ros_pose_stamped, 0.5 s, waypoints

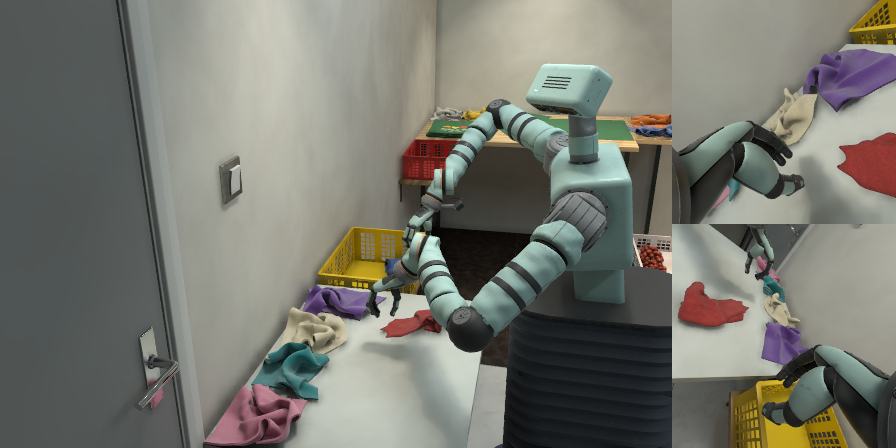R 462 -194 242, 0 0 -100, 71 70 0, 31, tips 13 17 104, 18 61 105, 3 61 105. L 482 160 207, 0 -1 -100, -99 -13 0, 24, tips 13 -21 105, 18 -57 105, 3 -57 105. Base. Camera 153 1553 997, 29 -89 -36, -96 -29 -3
right_pose: {position: {x: 0.4624, y: -0.1935, z: 0.2422}, orientation: {x: -0.385, y: -0.923, z: -0.001, w: 0.002}}
right_gripper: {position: 0.0313}
right_thumb: {thumb_x: 0.0128, thumb_y: 0.0171, thumb_z: 0.1041}
right_index: {index_x: 0.0175, index_y: 0.0611, index_z: 0.1054}
right_middle: {middle_x: 0.0035, middle_y: 0.0608, middle_z: 0.1051}
left_pose: {position: {x: 0.4822, y: 0.1604, z: 0.2068}, orientation: {x: 0.751, y: -0.660, z: 0.002, w: 0.004}}
left_gripper: {position: 0.0235}
left_thumb: {thumb_x: 0.0128, thumb_y: -0.0213, thumb_z: 0.1048}
left_index: {index_x: 0.0178, index_y: -0.0574, index_z: 0.1050}
left_middle: {middle_x: 0.0031, middle_y: -0.0574, middle_z: 0.1054}
base: {forward: 0.0000, left: 0.0000, turn_left: 0.000}

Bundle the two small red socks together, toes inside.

right_pose: {position: {x: 0.4626, y: -0.1943, z: 0.2423}, orientation: {x: -0.385, y: -0.923, z: -0.002, w: 0.002}}
right_gripper: {position: 0.0314}
right_thumb: {thumb_x: 0.0124, thumb_y: 0.0170, thumb_z: 0.1046}
right_index: {index_x: 0.0174, index_y: 0.0610, index_z: 0.1052}
right_middle: {middle_x: 0.0036, middle_y: 0.0603, middle_z: 0.1052}
left_pose: {position: {x: 0.4768, y: 0.0968, z: 0.1600}, orientation: {x: 0.914, y: -0.406, z: 0.008, w: -0.009}}
left_gripper: {position: 0.0238}
left_thumb: {thumb_x: 0.0129, thumb_y: -0.0208, thumb_z: 0.1040}
left_index: {index_x: 0.0178, index_y: -0.0577, index_z: 0.1048}
left_middle: {middle_x: 0.0031, middle_y: -0.0577, middle_z: 0.1059}
